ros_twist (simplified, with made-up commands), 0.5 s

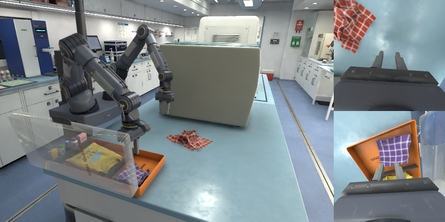R 526 -385 117, 0 3 -100, -24 -97 -3, 30. L 457 114 121, 0 -8 -100, -100 3 0, 34. Base. Camera 932 -1031 579, -35 87 -34, 93 38 2

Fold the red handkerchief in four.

right_twist: {linear: {x: -0.002, y: 0.128, z: 0.014}, angular: {x: 0.01, y: 0.02, z: -0.64}}
right_gripper: {position: 0.033}
left_twist: {linear: {x: -0.027, y: 0.008, z: 0.002}, angular: {x: -0.03, y: 0.00, z: -0.04}}
left_gripper: {position: 0.034}
cmd_vel: {linear: {x: 0.000, y: 0.000}, angular: {z: 0.000}}
